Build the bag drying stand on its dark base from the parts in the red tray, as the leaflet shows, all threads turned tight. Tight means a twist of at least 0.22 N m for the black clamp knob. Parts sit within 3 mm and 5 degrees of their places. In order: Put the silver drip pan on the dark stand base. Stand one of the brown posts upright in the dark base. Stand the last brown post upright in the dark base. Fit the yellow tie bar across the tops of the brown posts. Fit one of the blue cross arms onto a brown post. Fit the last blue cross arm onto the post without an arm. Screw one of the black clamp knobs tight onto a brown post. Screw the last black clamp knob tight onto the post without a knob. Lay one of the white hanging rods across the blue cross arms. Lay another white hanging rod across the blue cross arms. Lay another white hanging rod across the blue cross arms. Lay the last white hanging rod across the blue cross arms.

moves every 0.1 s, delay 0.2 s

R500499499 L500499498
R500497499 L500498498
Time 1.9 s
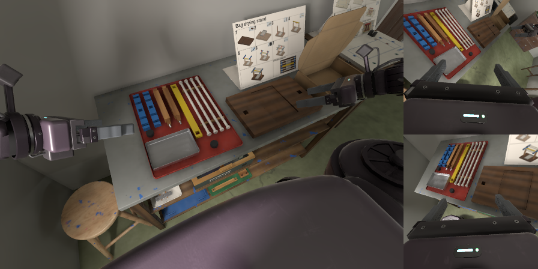C557 R580605354432564536563526573110e620536253 L453582309556560557583460460110e375564211 E471556

R499492498e500494501 L500493499e500494501
R499486498e500486501 L499486499e500487500
R500481498e500481501 L499481498e500481500
R500476498e500480500 L500477498e500479501
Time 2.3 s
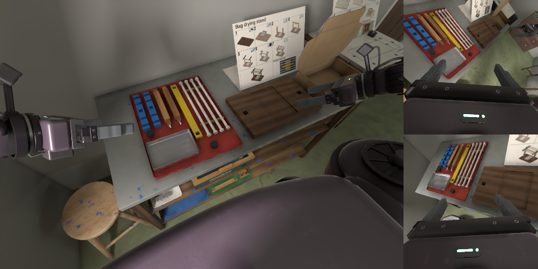C557 R580605354432564536563526573110e620536253 L453581309556560557583460460110e375564211 E471556

R499472499e500478500 L500473498e500478503
R499476499e500479501 L499476498e500479502
R500481498e500481501 L499481499e500481500
R500481498e500482501 L500482499e500482501
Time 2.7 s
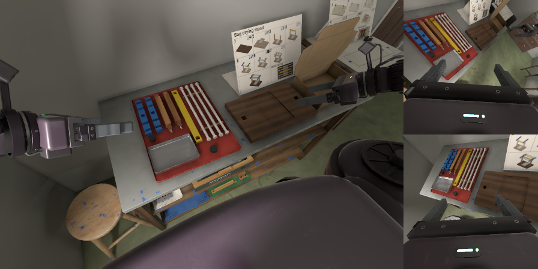C557 R580603354432564536563526573110e620537253 L453580309556560557583460460110e375565212 E471556

R500481499e500482501 L500482498e500482501
R499482499e500483501 L499482498e500484500
R499484498e501485501 L499484498e500485500
R500483498e501483501 L500483498e500483500
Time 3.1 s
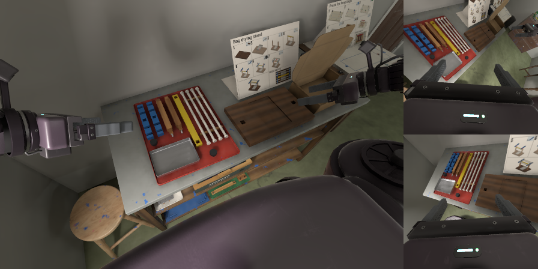C557 R580603354432564536563526573110e619535253 L453579309556560557583460460110e374563212 E471556

R500480498e500481501 L500480498e500481501
R499480499e500481501 L500480499e500482501
R499482499e500483502 L499483499e500483501
R500483498e501484501 L499484498e500484500
